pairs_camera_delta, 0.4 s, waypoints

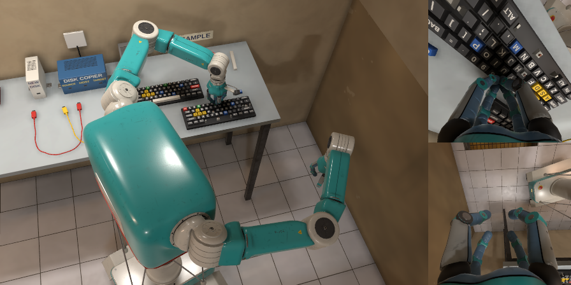R 384 124 1452, -4 55 83, -85 -46 27, 44, tips 0 -29 123, 29 0 124, 0 29 123, -29 0 123. L 10 -174 1720, -3 55 83, 26 81 -53, 0, tips 0 6 124, 7 0 124, 0 -7 124, -8 0 124. Base. Camera 2194, 5 -55 -83

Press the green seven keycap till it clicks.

R: position x=+1 y=-1 z=+2 rotation rx=-0.1 ry=+0.3 rz=+0.5 grip=+1 thumb thumb_x=+0 thumb_y=+0 thumb_z=+0 index index_x=+0 index_y=+0 index_z=+0 middle middle_x=+0 middle_y=+0 middle_z=+0 ring ring_x=+0 ring_y=+0 ring_z=+0 | L: position x=+6 y=-12 z=-10 rotation rx=-0.5 ry=-0.6 rz=-0.1 grip=+36 thumb thumb_x=+0 thumb_y=+22 thumb_z=-1 index index_x=+21 index_y=+0 index_z=-1 middle middle_x=+0 middle_y=-21 middle_z=-1 ring ring_x=-21 ring_y=+0 ring_z=-1 | base forward=+0 left=+0 turn_left=+0.0
